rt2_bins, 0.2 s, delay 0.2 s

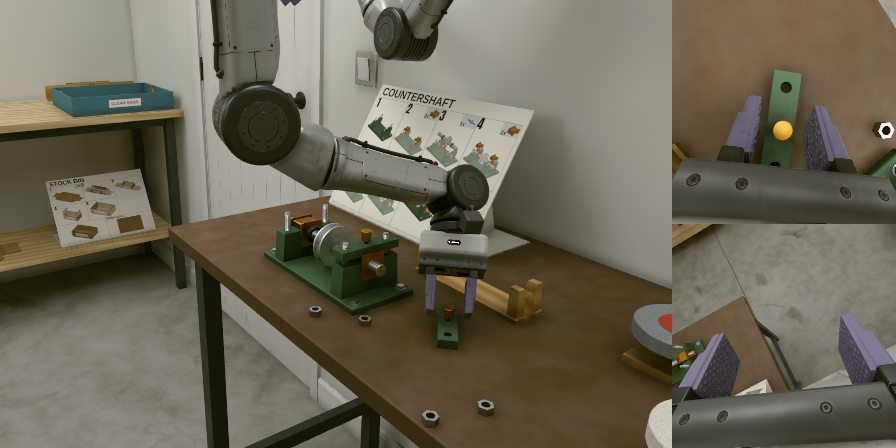R 593 -162 454, 25 72 -64, 94 -34 -1, 94. L -131 17 38, -44 45 -78, 71 70 0, 42. Base. Camera -651 594 437, 76 -55 -34, -58 -81 2

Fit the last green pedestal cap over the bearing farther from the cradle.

0 128 128 128 128 128 128 0 128 128 128 128 128 128 249 128 128 128
